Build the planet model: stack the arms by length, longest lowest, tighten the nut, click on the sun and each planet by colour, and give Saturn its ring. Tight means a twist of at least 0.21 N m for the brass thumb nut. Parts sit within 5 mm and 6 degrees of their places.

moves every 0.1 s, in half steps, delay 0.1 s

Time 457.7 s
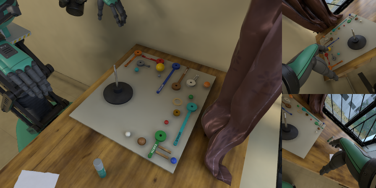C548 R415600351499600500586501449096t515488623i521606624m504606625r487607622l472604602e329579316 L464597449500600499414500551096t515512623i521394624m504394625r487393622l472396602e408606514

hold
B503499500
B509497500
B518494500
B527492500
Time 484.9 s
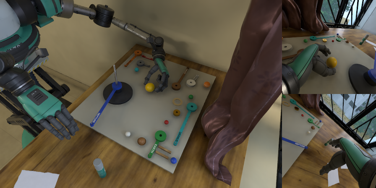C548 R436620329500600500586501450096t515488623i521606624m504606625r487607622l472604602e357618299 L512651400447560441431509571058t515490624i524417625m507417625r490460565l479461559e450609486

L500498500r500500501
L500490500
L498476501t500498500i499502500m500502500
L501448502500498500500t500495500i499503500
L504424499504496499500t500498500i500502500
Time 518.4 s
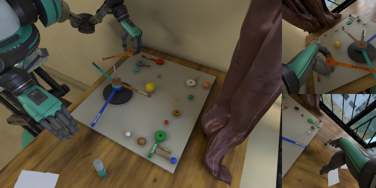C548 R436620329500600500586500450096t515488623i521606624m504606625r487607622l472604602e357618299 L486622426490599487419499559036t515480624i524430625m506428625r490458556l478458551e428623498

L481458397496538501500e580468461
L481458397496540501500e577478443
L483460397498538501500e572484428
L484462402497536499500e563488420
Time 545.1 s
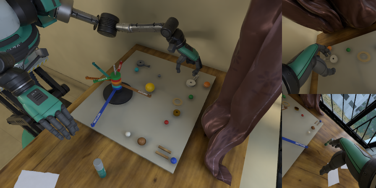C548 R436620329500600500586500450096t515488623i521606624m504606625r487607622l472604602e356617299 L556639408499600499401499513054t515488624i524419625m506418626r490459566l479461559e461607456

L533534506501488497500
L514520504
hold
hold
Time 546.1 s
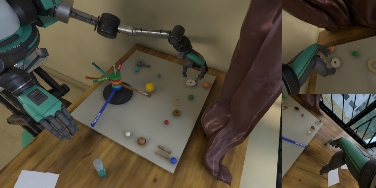C548 R436620329500600500586501450096t515488623i521606624m504606625r487607622l472604602e356617299 L560644409500600500400500508054t515488624i524419625m506418626r490459566l479461559e461606452

L501540497
L500542500
L500534500
L499522498t500497500i499503500m501503500
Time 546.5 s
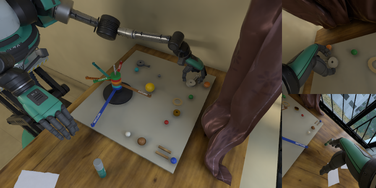C548 R436620329500600500586501450096t515488623i521606624m504606625r487607622l472604602e356617299 L561652409500600500400500508054t515488624i524419625m506418626r490459566l479461559e460607450

L497512499t500495500i499505500m501505500
L498506501t500495500i500505500m500505500
Lt500496500i500505500m500506500
Lt500496500i500505500m500506500
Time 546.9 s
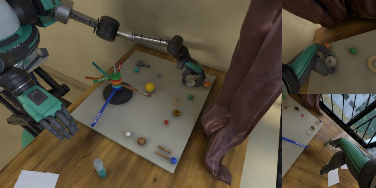C548 R436620329500600500586500450096t515488623i521606624m504606625r487607622l472604602e356617299 L561655408500600500400500508045t515483624i524424625m506423626r490459566l479461559e460608450

Lt500496500i500505500m500506500
Lt500496500i500505500m500506500
Lt500497500i500501500m500502499
Lt501489498i499504499m500505498r500500498l500500499
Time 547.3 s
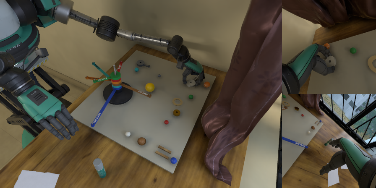C548 R436620329500600500586501450096t515488623i521606624m504606625r487607622l472604602e356617299 L561655409500600500400500508039t515482625i524428626m507427626r490459566l479461559e460608450

Lt501480496i499508498m499509497r500500497l501500497
Lt502478495i499510498m499510497
Lt501478495i499511498m499512497r500500497l501500497
Li499512498r500500497
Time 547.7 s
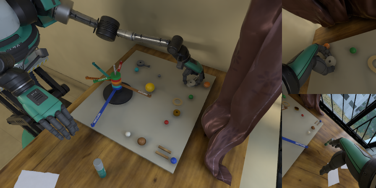C548 R436620329500600500586501450096t515488623i521606624m504606625r487607622l472604602e356617299 L561655409500600500400500508036t516479624i524428625m506428625r491459562l479461556e460608450

L500498500l500500498
L500486500m500512496r499500497l500500498
L497472499500502500500t501481496i499509498m500510497l500500498
L489450497499512498500t501485496i499507498m500508497r500499497l500499498
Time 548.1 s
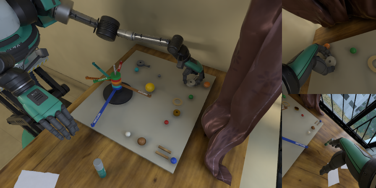C548 R436620329500600500586501450096t515488623i521606624m504606625r487607622l472604602e356617299 L561652409500600500400500508036t515479624i524429626m506428626r490460559l479460554e460608450

L474436496500522500500l500499498
L455436495500530500500t501482496i499508498m500509497r500499498
L441446491500536500500t501479495i499509498m500510497r499499499l500499499e489512560
L431456488499538503500t502477495i499510498m500511497l500499499e487512560
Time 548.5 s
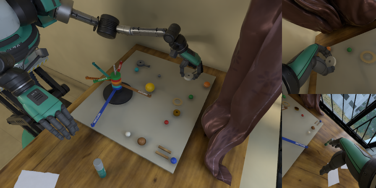C548 R436620329500600500586501450096t515488623i521606624m504606625r487607622l472604602e356617299 L552640407501600500404501528036t515480624i524429625m506428625r490458557l478459552e459610461

L427458487499538503500r500498499e487508552
L427460487499540503500
L427460487501540502500m500512496
L426464490501538502500
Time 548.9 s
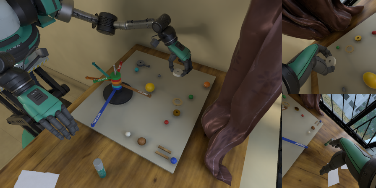C548 R436620329500600500586501450096t515488623i521606624m504606625r487607622l472604602e356617299 L537632405501600500416501554036t515479624i524429625m506428626r490457556l478458551e456612471

L425466488499538503500
L425466488499540503500
L425466488499540503500
L425466488499538503500
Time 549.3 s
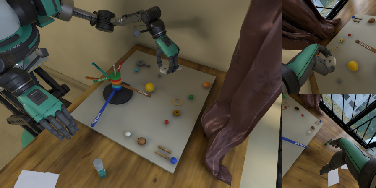C548 R436620329500600500586501450096t515488623i521606624m504606625r487607622l472604602e356617299 L521625402501600500434500575036t515479624i524429625m507428626r490457556l478458551e453612478

L425468488501538502500
L425466488500538500500
L422468486499538503500
L425468488499538503500
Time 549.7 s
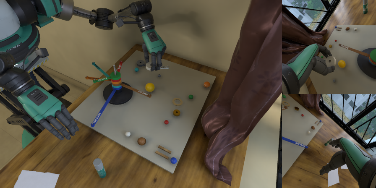C548 R436620329500600500586501450096t515488623i521606624m504606625r487607622l472604602e356617299 L507620400501600500454500589036t515479624i524429625m507428626r490457556l478458551e452611481

L425468488501540502500
L422470486501540502500
L424468486498538501500
L427468487498536501500
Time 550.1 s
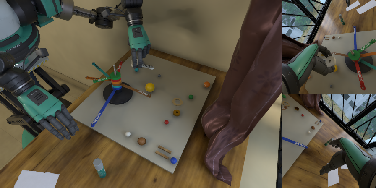C548 R436620329500600500586501450096t515488623i521606624m504606625r487607622l472604602e356617299 L489613397501600500483500599036t515479624i524429625m507428626r490457556l478458551e452610482

L432472490499534503500
L447478491501528502500
L467486494501518502500
L484492496
